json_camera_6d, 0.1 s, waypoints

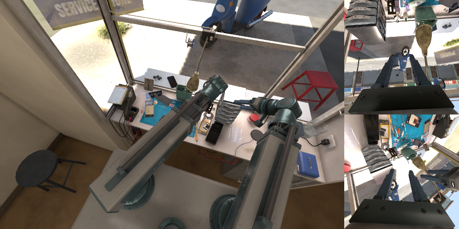R 349 -52 765, -34 -13 93, -78 -52 -36, 40. L 232 -178 832, 20 -25 95, -96 -22 14, 44. Camera 1031, 0 -54 -84
{"right": {"position": [0.349, -0.052, 0.765], "rotation": [-0.531, 0.844, -0.074, -0.777, -0.520, -0.355], "gripper": 0.040}, "left": {"position": [0.232, -0.178, 0.832], "rotation": [-0.179, 0.943, 0.280, -0.964, -0.224, 0.140], "gripper": 0.044}}

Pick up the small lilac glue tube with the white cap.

{"right": {"position": [0.348, -0.035, 0.790], "rotation": [-0.528, 0.846, -0.078, -0.779, -0.519, -0.352], "gripper": 0.040}, "left": {"position": [0.232, -0.161, 0.857], "rotation": [-0.179, 0.943, 0.280, -0.964, -0.225, 0.140], "gripper": 0.044}}
